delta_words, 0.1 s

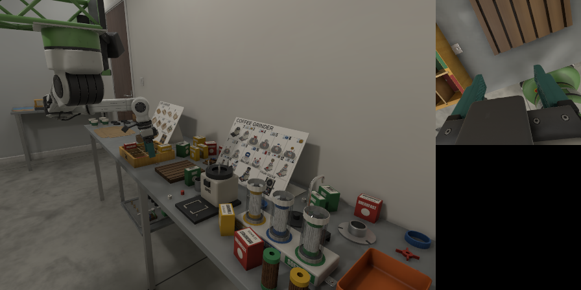R -322 366 1051, 10 99 5, 44 0 -90, 80. Base. Camera 483, 0 30 95, 100 -1 0

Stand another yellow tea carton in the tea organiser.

R right 43 near 54 cw 3 tipright 1 B500500500
